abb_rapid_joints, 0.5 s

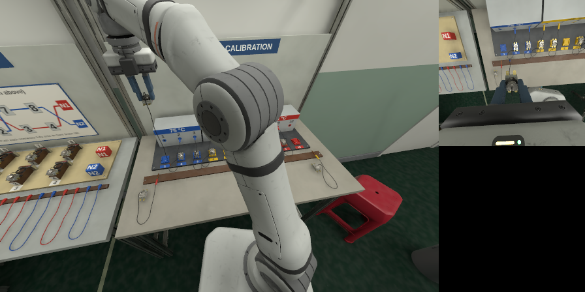R joints -51 23 55 0 102 35, 409 423 417, 1 0 -100, 27 -96 1, 25. Torso joints 405. Base. Head 5 46. Camera 4 158 637, 69 6 -72, 9 -100 0
MoveAbsJ [-50.7,23.3,55.0,-0.5,101.6,35.2], vmax, fine, tool0;
g_MoveTo 24.7;
Set_torso [405.1];
Set_base [0.0,0.0,0.0];
Set_head [5.1,46.3];

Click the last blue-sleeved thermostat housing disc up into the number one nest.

MoveAbsJ [-55.8,16.4,83.3,0.2,80.2,40.3], vmax, fine, tool0;
g_MoveTo 13.5;
Set_base [0.1,0.0,0.0];
